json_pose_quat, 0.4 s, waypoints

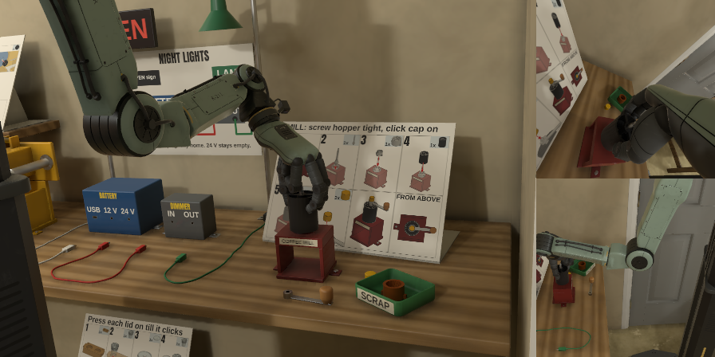R 516 -68 155, 0 0 -100, -14 -99 0, 50, tips 18 21 149, 30 90 150, 8 90 150, -14 52 68. Camera -367 -731 494, 74 63 -25, 63 -77 -8
{"arm": {"position": [0.516, -0.068, 0.155], "rotation": [0.002, 0.997, -0.072, 0.001], "gripper": 0.050, "thumb": [0.018, 0.021, 0.149], "index": [0.030, 0.090, 0.150], "middle": [0.008, 0.090, 0.150], "ring": [-0.014, 0.052, 0.068]}}

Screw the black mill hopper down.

{"arm": {"rotation": [0.002, 0.997, -0.072, -0.002], "gripper": 0.053, "thumb": [0.019, 0.019, 0.149], "index": [0.031, 0.092, 0.150], "middle": [0.007, 0.092, 0.150]}}
